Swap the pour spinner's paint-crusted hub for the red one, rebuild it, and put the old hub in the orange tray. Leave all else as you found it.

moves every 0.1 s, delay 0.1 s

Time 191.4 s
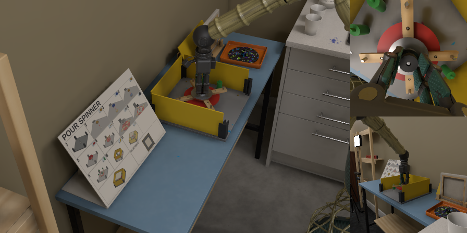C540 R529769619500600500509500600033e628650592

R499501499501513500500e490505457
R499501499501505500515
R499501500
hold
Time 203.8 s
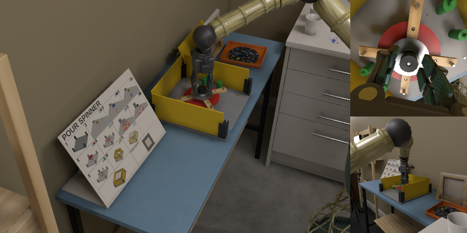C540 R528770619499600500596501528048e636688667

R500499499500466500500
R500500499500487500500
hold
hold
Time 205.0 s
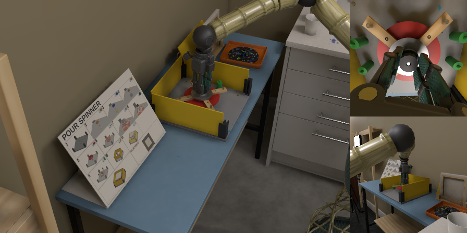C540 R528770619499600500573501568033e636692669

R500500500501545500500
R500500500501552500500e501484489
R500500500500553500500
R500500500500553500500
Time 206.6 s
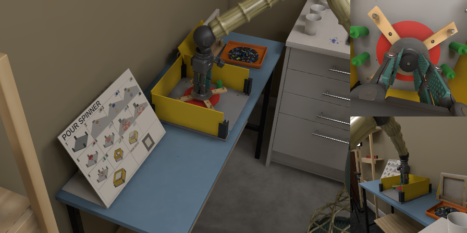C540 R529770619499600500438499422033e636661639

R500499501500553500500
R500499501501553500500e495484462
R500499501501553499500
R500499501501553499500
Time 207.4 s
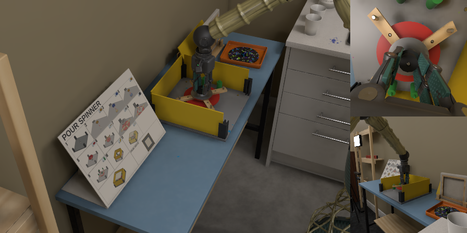C540 R529770619499600499423500564033e631650608

R500499501500553499500
R500499501500553499500e490502458
R500499501500550499500
R500499501500534500500
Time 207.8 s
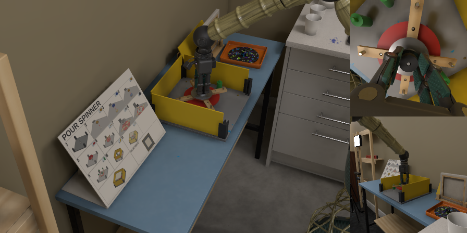C540 R529770619499600500491500600033e628650590

R500499501501516500500
hold
hold
R500499501501501500518
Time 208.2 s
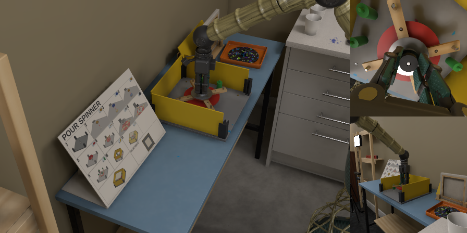C540 R529770619499600499521501598032e626650584

hold
hold
R500500499
hold
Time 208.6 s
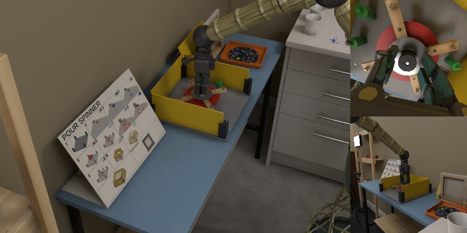C540 R529770619499600500522500598051e626651583

hold
hold
R500493500
R500487500500499500500e506496504
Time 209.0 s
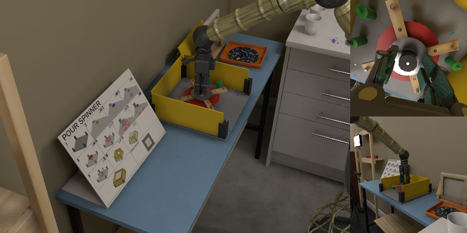C540 R529770619499600500522500598051e626651583

R501485503500495500500
R502489509500489500500
R502494519500475500500
R503498530500461500500
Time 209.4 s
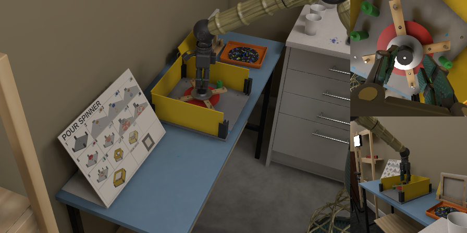C540 R529764622499600500509500600051e629649586

R505501539500453500500e511501560
R506503542500449500496e513505566
R506505541500449500500e513509564
R505508538500451500500e511513558
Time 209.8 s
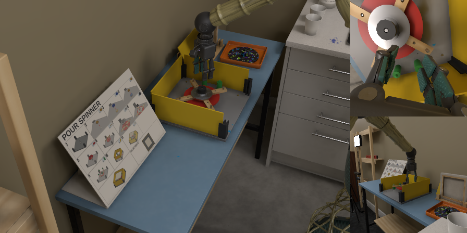C540 R531765638499600500442499581048e633649610

R504508531500460500500e509513546
R503506521500473500500e506510531
R502503509500486500500e503505515
Re500501505
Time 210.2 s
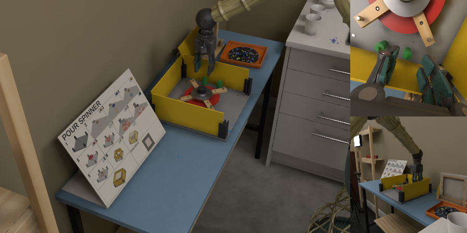C540 R533768651499600499408500540047e638654631

hold
hold
R501505500501500500492
R502510500
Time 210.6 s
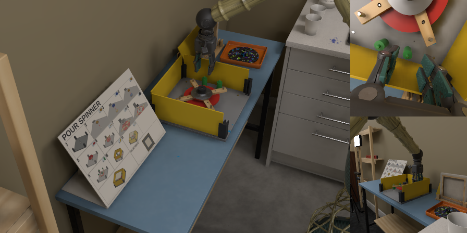C540 R533768651499600500408499540046e638654631

R502518500
R501524500500501500500
R500525500e492510505
R500521500
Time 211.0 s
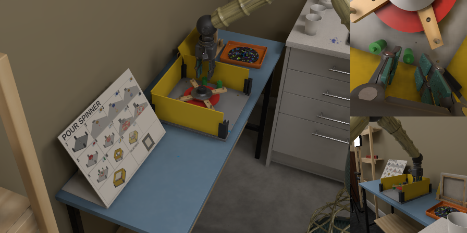C540 R534778651500600500408499540039e634657632

R500514500
R501508499
R500503499
hold
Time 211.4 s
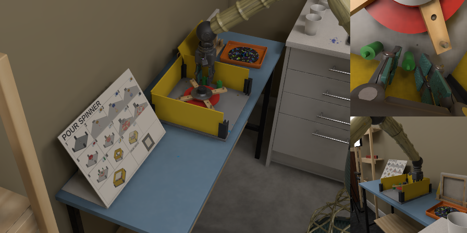C540 R534782651499600500408499540039e633659632

R500500500500500500462
hold
hold
hold
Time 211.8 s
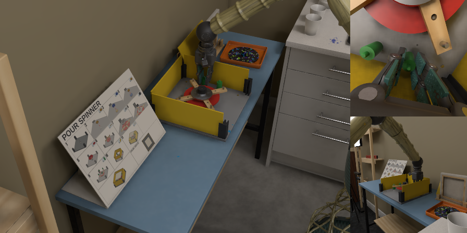C540 R534783651499600500408499540021e633659632

hold
hold
R500491499
R500482499
R497470497
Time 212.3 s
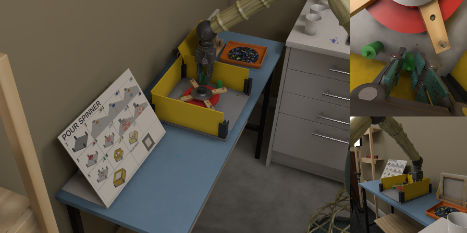C540 R533780651499600500408499540021e633659632

R493462494e508490494
R482460486e500494490
R473464480
R472476480
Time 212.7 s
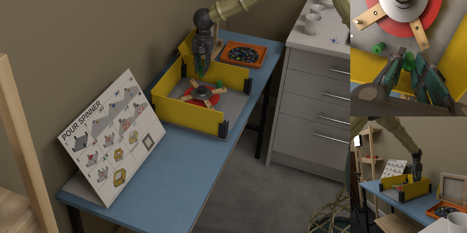C540 R528764647499600500408499540021e636655629

R479489485
R490496493
hold
R500499499
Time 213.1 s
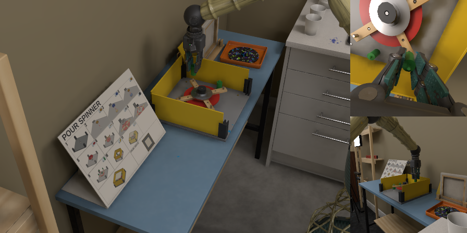C540 R521760642500600500409500540021e631656624

hold
R500501500
R500504500
R500507501
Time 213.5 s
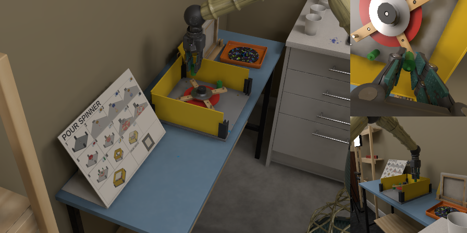C540 R521760642499600500408499540021e631656624

R499512501
R499516500
R500516500
R500513500
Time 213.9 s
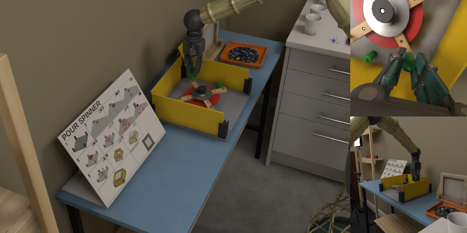C540 R520766642499600500408499540021e629658624

R501509499
R501505499
R500502500
hold
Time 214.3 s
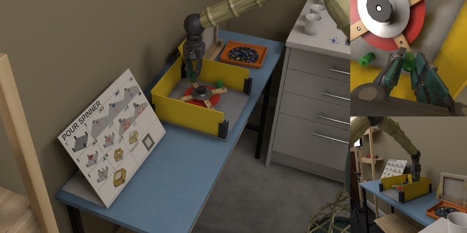C540 R521769642499600500408499540021e628659624

hold
hold
R500499499500500500519
hold
R500500500
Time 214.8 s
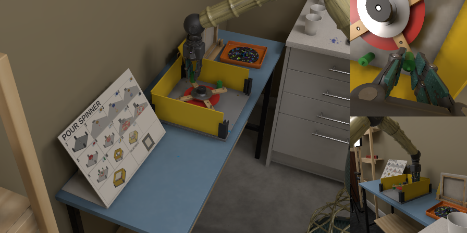C540 R521769642499600500408499540026e628659624

hold
hold
hold
R500492499e503499503
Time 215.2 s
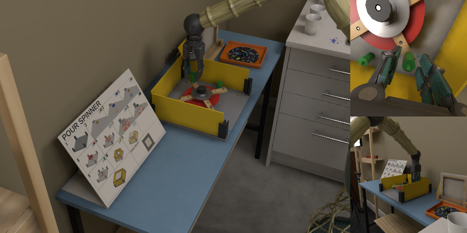C540 R521769642499600500408499540040e628659624

R500484499
R501476500
R502474499
R510482499
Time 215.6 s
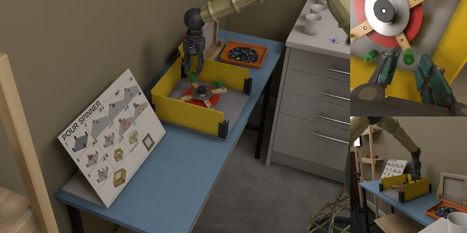C540 R521762642499600500409499540040e630658624

R521492501500500500506
R536499503e527481507
R548503504e535478509
R551512503e533481508
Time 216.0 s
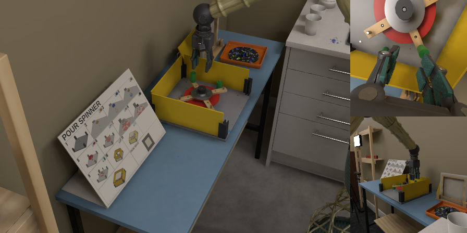C540 R535759643499600500408499540046e642648626

R545520502e526487506
R530521502
R516516501
R506508500
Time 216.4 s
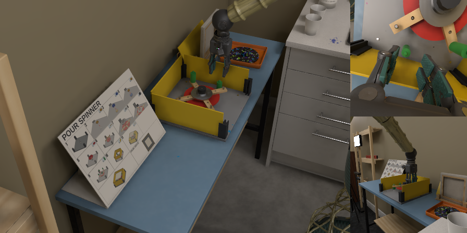C540 R549767644499600500408499540046e649645628

R501502499500500499500
R499500500
R499500500
hold
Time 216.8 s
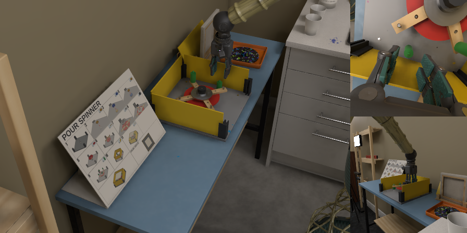C540 R549768644500600500408500540046e649645628

hold
R500507498500500500492
R500517497
R500527497
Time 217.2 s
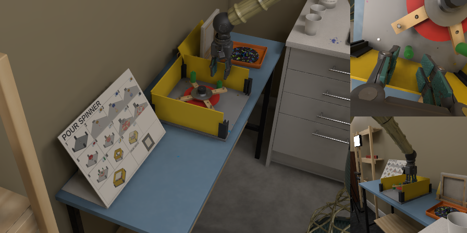C540 R550770643500600500408500540039e649645628

R500530498e487510505
R500524499
R500515500
R500506500
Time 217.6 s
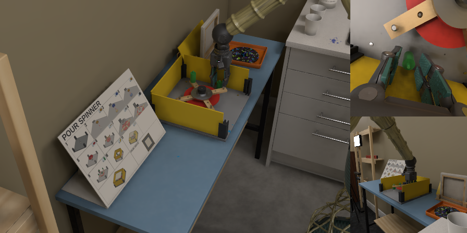C540 R549781643500600500408500540038e643649629

hold
hold
R500499500500500500462
hold
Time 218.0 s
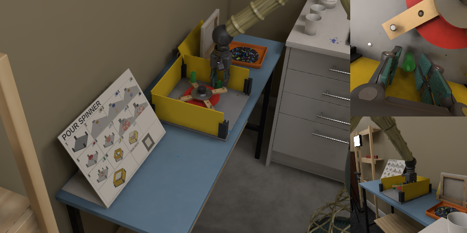C540 R549782643500600500408500540038e643650629

hold
hold
hold
hold
R500492499
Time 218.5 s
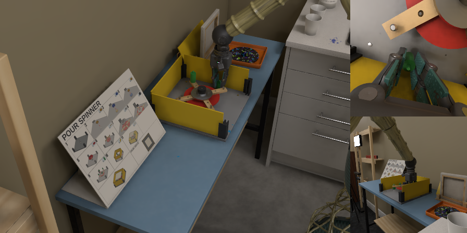C540 R549782643500600500408500540020e643650629

R500483499
R501470496
R502461490e519485491
R505460476e520482485
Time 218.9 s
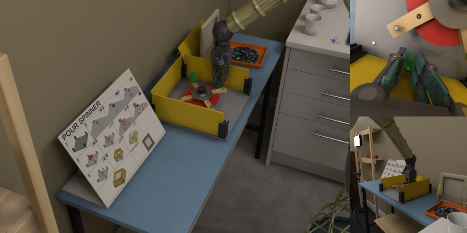C540 R549775642499600500408499540020e646647628

R507464465e518481478
R506476466e512485479
R504487474e507491486
R502497487e503496494
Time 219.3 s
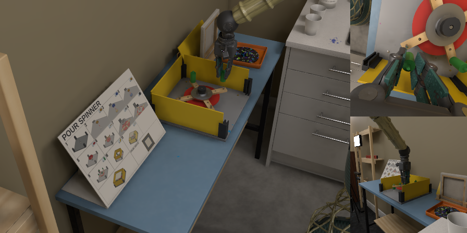C540 R552760630499600501408499540020e653639619

Re501499499
hold
hold
R499504500
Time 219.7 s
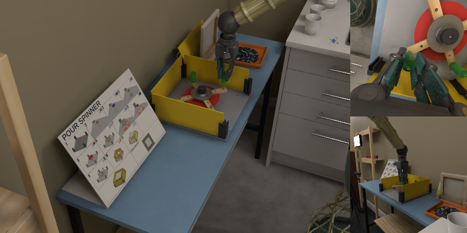C540 R552759627500600500408500540020e654638618

R499508500
R499513500
R499516500
R500515500
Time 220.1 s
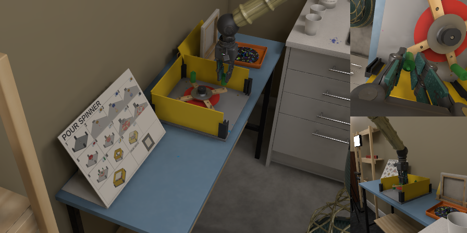C540 R552764627500600500408500540020e651640618

R500512500
R500508499e497503503
R500505499
hold
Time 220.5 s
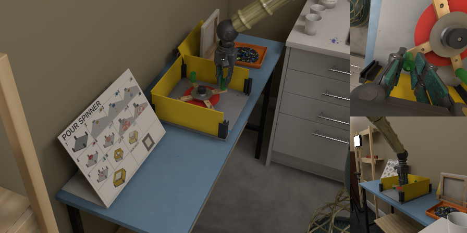C540 R552768627500600500408500540020e649641618

hold
hold
R500500500500500500520
hold
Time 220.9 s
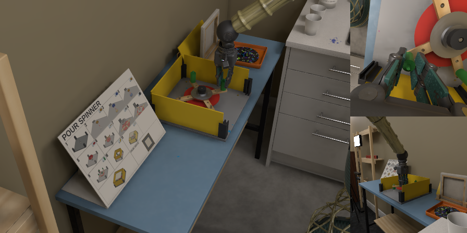C540 R552769627500600500408500540021e649641619

hold
hold
hold
hold
R500492500
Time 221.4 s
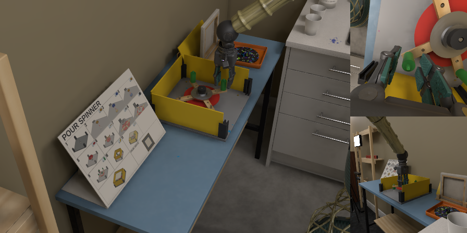C540 R552769627500600500408500540040e649641619

R500484499
R499477497500495500500
R497475494500488500500
R492481489500475500500e506502515
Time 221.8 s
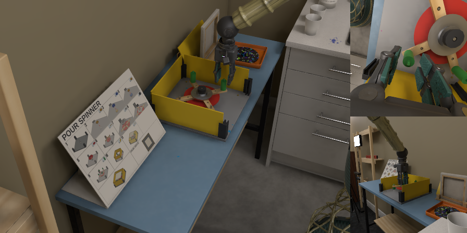C540 R552763626500600500407500537040e652640618

R489490483500463500500e500509523
R486498480500456500500e494514526
R485500478500452500500e490517527
R485500477500451500500e488519526
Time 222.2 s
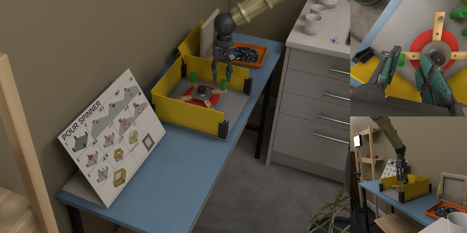C540 R547758620499600500401499488040e653643626

R486500477500450500506e487520524
R485500477500450500500e485521522
R485500478499451500500e484522520
R485501477499451499500e483523517
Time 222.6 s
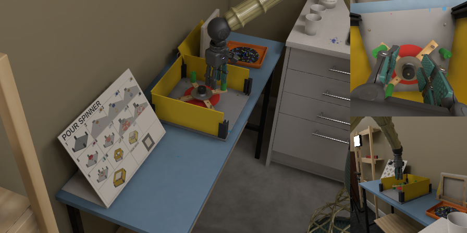C540 R541757610499600501435500424046e647651637

R485501478500450500500e482523515
R485500477500450500500e482522513
R486499477499450500500e481523510
R486501477499450500500e480523508
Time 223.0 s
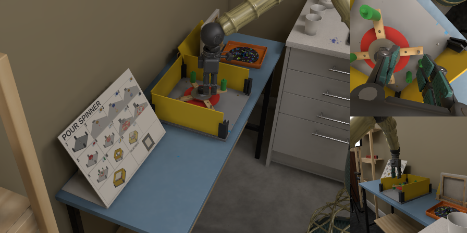C540 R533757599500600501514501401046e637663644

R485501478500451500500e480523506
R486500478500452500500e480522503
R487500479499455500500e481521501
R490502484499466500500e486516501
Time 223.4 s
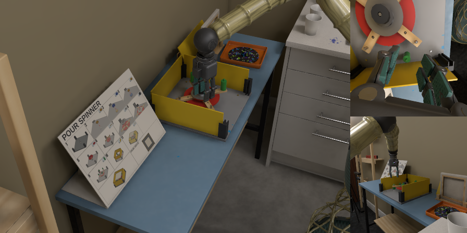C540 R528757591500600501571500429046e630670645

R493506490500478501500e490511501
R498514495500489500500e493509502
R500522498500497500500e494509502
R500522500
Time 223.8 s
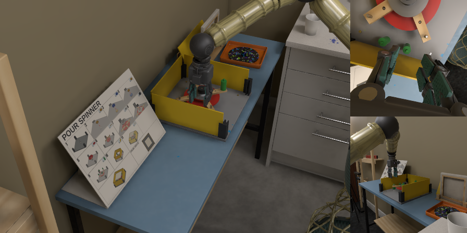C540 R525760586500600500591500460046e625676646

R500517500
R500509500
hold
hold
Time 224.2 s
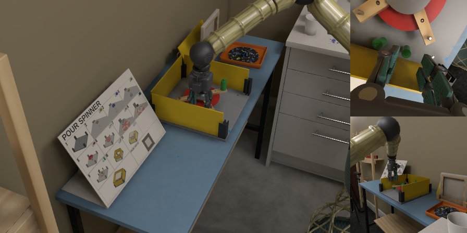C540 R525768586500600500591500460046e623679646

hold
hold
R499504501500500500492
R498510502
R497519501
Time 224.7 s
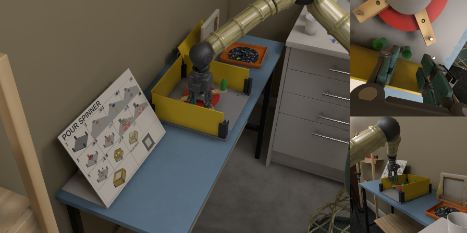C540 R524769587500600500591500459039e623679646

R497524501e493511502
R499524500e493512503
R500521500
R500514500
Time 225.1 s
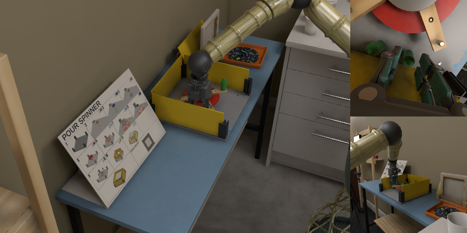C540 R523779587500600500591500459038e620683647

R500508499
hold
hold
R500500500500501500462
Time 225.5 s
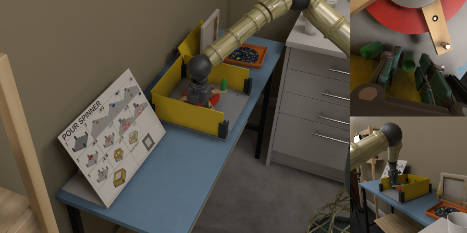C540 R523782587500600500591500459038e619685646

hold
R500500500500500500500
hold
hold
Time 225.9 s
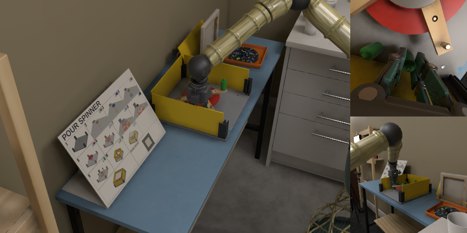C540 R523782587500600500591500459020e619685646

hold
R501491499
R501482500
R503470502e510489502
R508462505e516486506
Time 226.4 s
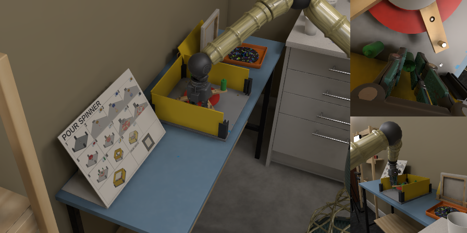C540 R523779587500600500591500459020e620683646

R519460513e525482513
R528464518e532481519
R527475518
R521487514
